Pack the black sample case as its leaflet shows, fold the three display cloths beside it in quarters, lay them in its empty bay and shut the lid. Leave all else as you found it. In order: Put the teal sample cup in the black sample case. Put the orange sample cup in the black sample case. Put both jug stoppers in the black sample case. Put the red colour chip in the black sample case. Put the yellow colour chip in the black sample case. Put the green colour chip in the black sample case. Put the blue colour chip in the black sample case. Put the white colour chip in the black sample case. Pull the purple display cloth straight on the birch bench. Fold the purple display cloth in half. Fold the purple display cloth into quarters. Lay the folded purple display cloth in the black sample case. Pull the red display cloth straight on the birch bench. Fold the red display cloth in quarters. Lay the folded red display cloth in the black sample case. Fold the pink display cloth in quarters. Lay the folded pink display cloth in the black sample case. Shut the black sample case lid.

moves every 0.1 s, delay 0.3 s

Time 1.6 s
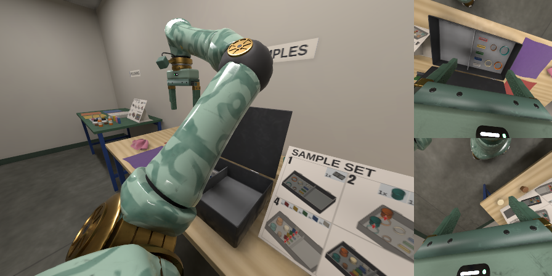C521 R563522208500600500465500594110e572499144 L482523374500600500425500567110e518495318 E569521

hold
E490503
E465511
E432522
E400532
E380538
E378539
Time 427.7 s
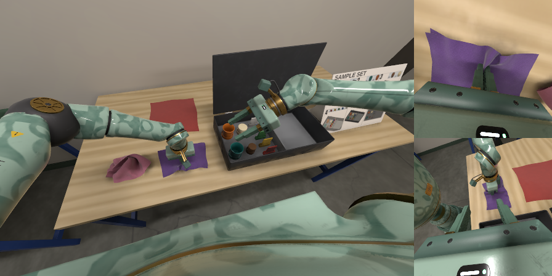C555 R522591321420558483479500598060e624541291 L475652321500600500402500479003e426550293 E486555

hold
hold
hold
L500502499
hold
hold
L500503499
hold
hold
hold
hold
hold
L500502499
hold
hold
L500503499
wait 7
L500503499500500500510
hold
hold
hold
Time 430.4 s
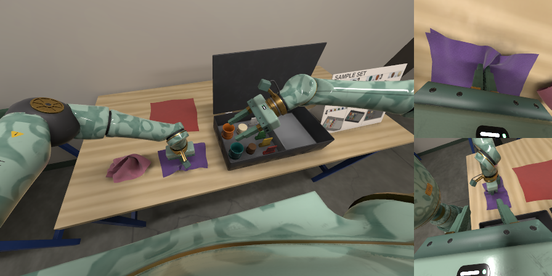C555 R522591321420558483479500598060e624541291 L475652321500600500402500479004e426550293 E486555

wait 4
L499502499500500500494
L499503499500500500494
hold
L500503500500500500495
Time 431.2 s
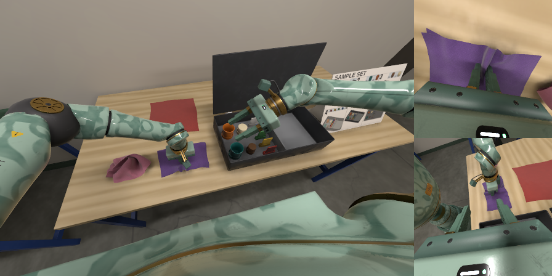C555 R522591321420558483479500598060e624541291 L475652320500600501402500479005e426550293 E486555

hold
L499502499
hold
L499503500
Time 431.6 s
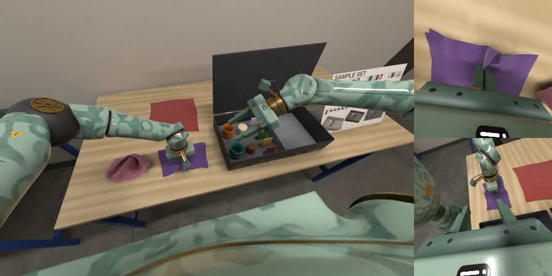C555 R522591321420558483479500598060e624541291 L475652321500600500402500479003e426550293 E486555

hold
hold
hold
hold
L499501499
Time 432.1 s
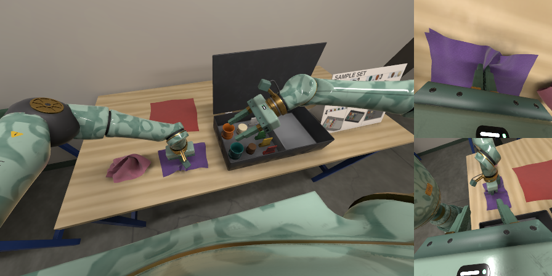C555 R522591321420558483479500598060e624541291 L475652321500600500402501479003e425550293 E486555

L499498499
L500494500
L500489500
L500485499
L500484499
L501483500499500501500
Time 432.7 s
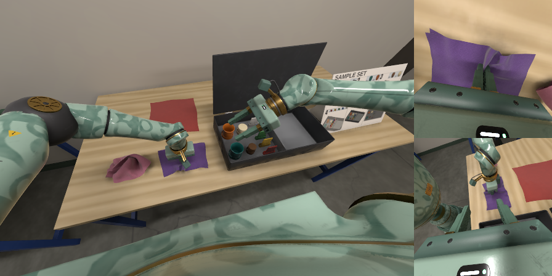C555 R522591320420558483479501598060e624541291 L475650320500600501402500479003e425548293 E486555

L501483500
L500483499
L499484499
L500485500
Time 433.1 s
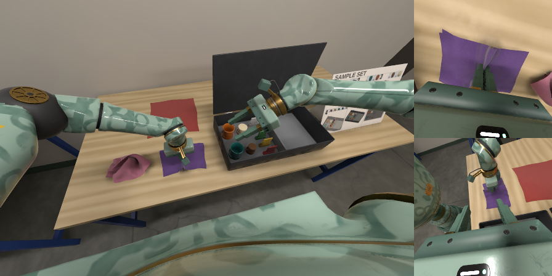C555 R522591321420558483479500598060e624541291 L475643320500600500402500479003e424543293 E486555

L500487499
L500490500
L500494499
hold
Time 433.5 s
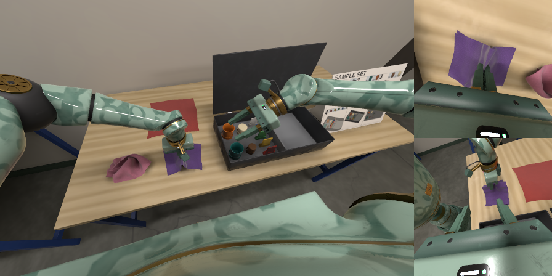C555 R522591321420558483479500598060e624541291 L475636320499600500402499479003e422538293 E486555

L500499500
hold
hold
R499499500500500501500 L500499500
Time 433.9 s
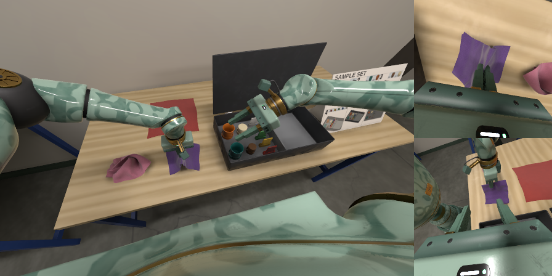C555 R522591321420558483479501598060e624541291 L475634320499600500402499479003e422537293 E486555

L500497500
R499499500500500502500 L500494499
R499498500500500502500 L500492499
R498498499500500503500 L500489500
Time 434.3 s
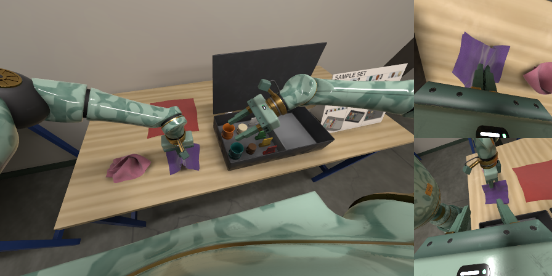C555 R522591321420557483479500598060e624541291 L475634320499600500402499479003e422537293 E486555

R498497499499500504500 L500487499
R497497500499500505500 L499484499
R497496500499500505500 L499481500
R496496500499500506500 L500479500
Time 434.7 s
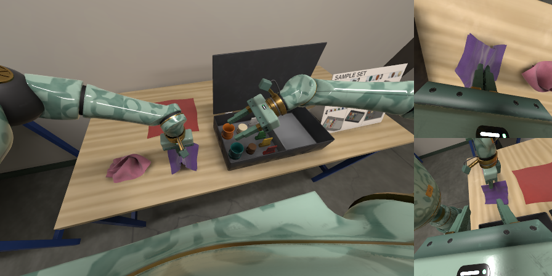C555 R521591321418554482479500598060e624542290 L475630320499600500402499479003e421534293 E486555

R496496500499500507500 L500479499500499499500
R496496500498500507500 L499479499500498499500
R496496500499500506500 L499479499500497500500
R495497499499500505500 L499480499500495500500
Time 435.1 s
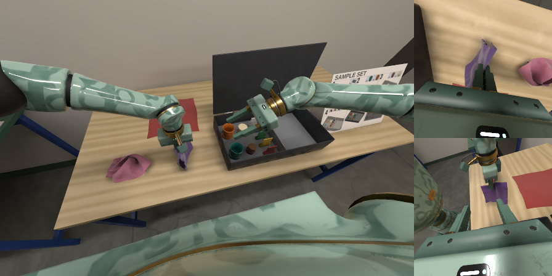C555 R520589321413547482479500598060e624544290 L474622320500600500402500479003e419528292 E486555

R495497499499500505500 L499481498499493499500
R495497500499500505500 L498482498499491499500
R494498500499500505500 L497482498499490499500
R494499499499500504500 L497483498499489499500
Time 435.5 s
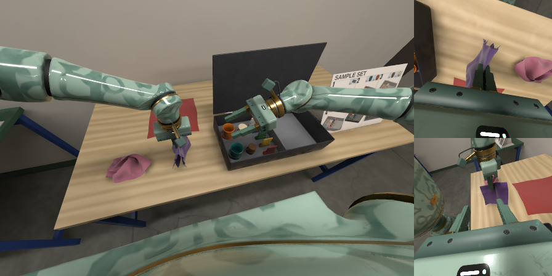C555 R518588321410539481479500598060e623545291 L474613320500600500404501473003e417522290 E486555

R494498499499500504500 L498484497499487499500
R494498499499500504500e497500504 L497484497499486499500
R493499499499501503500 L497485497499486499500
R493499500500501503500 L497485497499486499500
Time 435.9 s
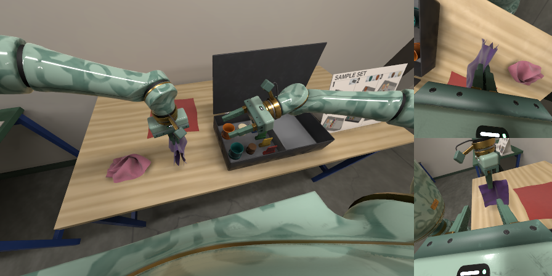C555 R516587321408532480479500598060e622547292 L473606319502600499409502458003e414518288 E486555

R494499499500500503500 L497485497499485499500
R494499499499500504500 L497485497499485499500
R494499499499500504500 L497485497500486499500
R494498500499500503500 L497484498500486499500
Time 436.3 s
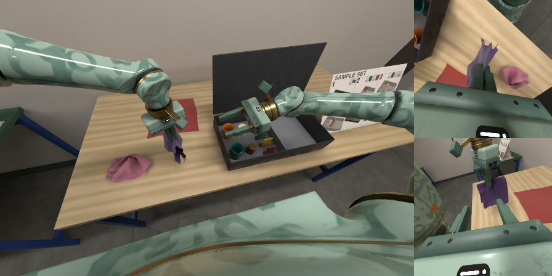C555 R513587321406527480479499598060e621548294 L472599318504600498420502440003e411515286 E486555

R493498500499500503500 L497484497499486499500
R493499499499500504500 L497485497499485498500
R494499499500500504500 L497485498499486498500
R494498499500500503500 L497485498499486499500
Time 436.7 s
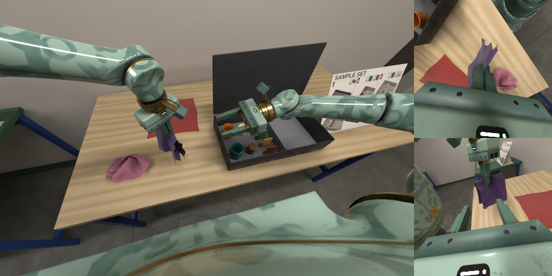C555 R510586321405522480479500598060e619550295 L470593317506600499435503424003e408512283 E486555

R494499499499500503500 L497484497499486499500
R494499499499500504500 L497484497499486499500
R494499499499500504500 L497485497499485499500
R494498500499500503500 L497485497499485499500
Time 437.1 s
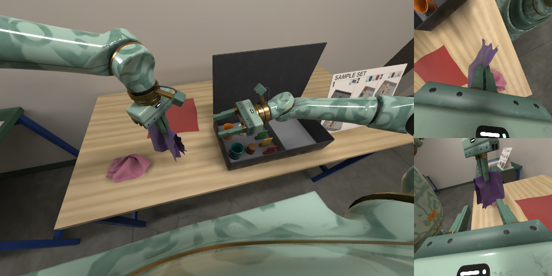C555 R507586321404517479479499598060e618553296 L469586316508600499453503412003e405509280 E486555

R494499499499500503500 L497484498499486499500
R493499499500500504500 L497484498499486499500
R493498499500500504500 L497485497499486499500
R494499499499500503500 L497485497499486498500
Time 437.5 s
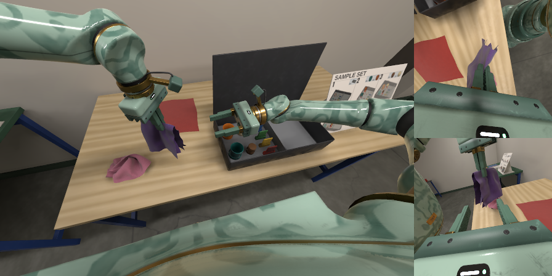C555 R505586321403512479479500598060e616555297 L468579315510599500474503404003e402506277 E486555

R494499500499500503500 L497485498499486498500
R494499500499501503500 L497485498499486499500
R495499499499501503500 L498487498500487500500
R496498499500500503500 L498488498500489499500
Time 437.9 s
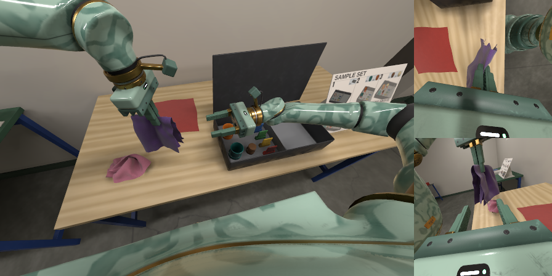C555 R502585321403506479479500598060e614558298 L466573314513599501495502400003e400504274 E486555

R496498499500500503500 L498490498500491499500
R496499499 L498492498499493499500
R498500500499500501500 L499493499499494500500
R499500500 L500495499500496500500
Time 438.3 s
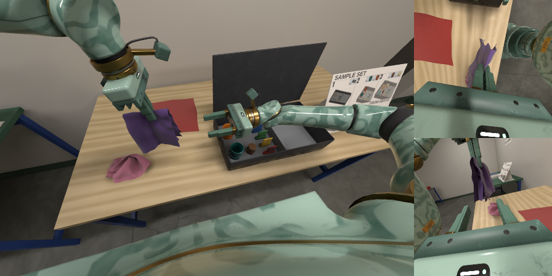C555 R500585321402502479479499598060e613561298 L465567314513599503513501401003e398502272 E486555

R499500499500500501500 L500497499500497500500
hold
hold
R500499500
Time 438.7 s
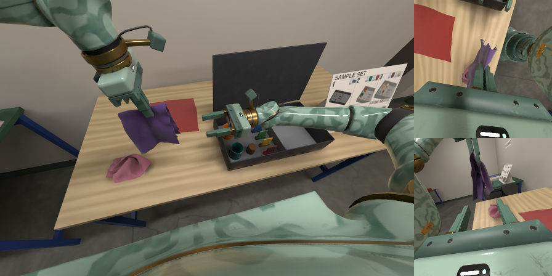C555 R499585321402500479479500598060e612562299 L465565313514599503520500402003e398501271 E486555

hold
hold
hold
hold
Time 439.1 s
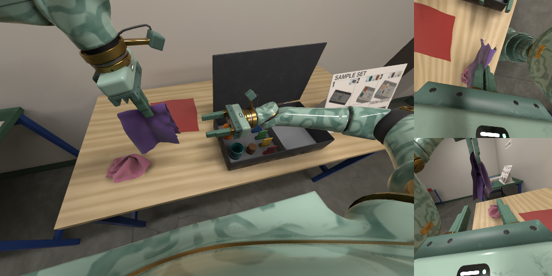C555 R499585321402500479479500598060e612562299 L465565313514599503521500402003e398501271 E486555

hold
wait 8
R497499499500500500525
R494497498
R489495496
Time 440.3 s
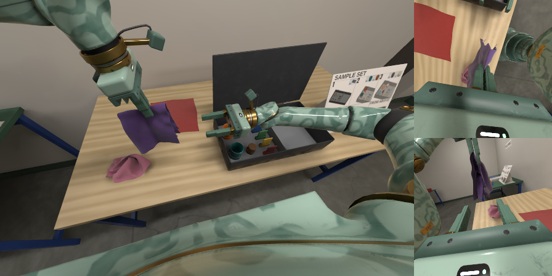C555 R499585321402500479479500598060e612562299 L465565313514599503521500402003e398501271 E486555

R485493494
R481492492
R478492492
R478493492e487499511
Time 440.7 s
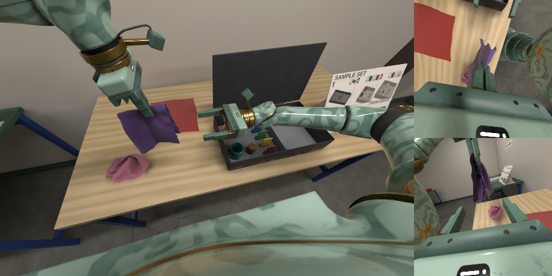C555 R494583319402500479479500598085e610562300 L465565313514599503521500402003e398501271 E486555

R479494493e487499511
R480496494e487502509
R481498495e486505508
R481498495e486505508
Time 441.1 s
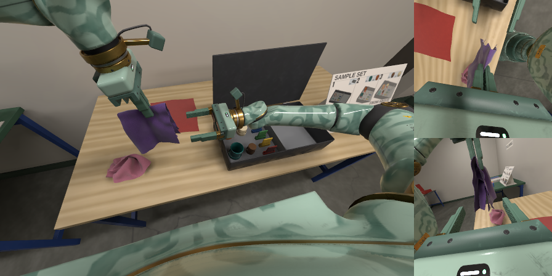C555 R485580316402500479479500598085e605563305 L465565313514599503521500402003e398501271 E486555

R482499495e486505507
R482499495e486504507
R482499495e486504506
R484499496e487504506
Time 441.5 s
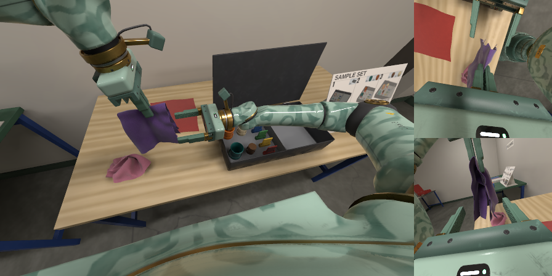C555 R477579314402499479479500598085e599565308 L465565313514599503521500402003e398501271 E486555

R487499497e489503505
R491500497e492502503
R494499498e494501502
R497500499e497501501
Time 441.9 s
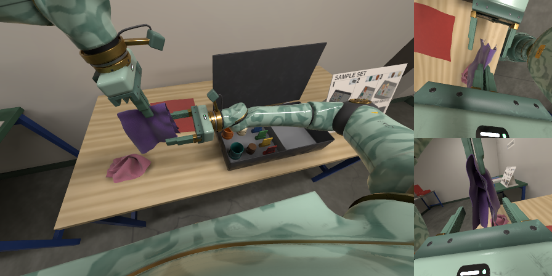C555 R470579313402500479479500598085e593566311 L465565313514599503521500402003e398501271 E486555

Re499501500
hold
hold
R500499499500499500460
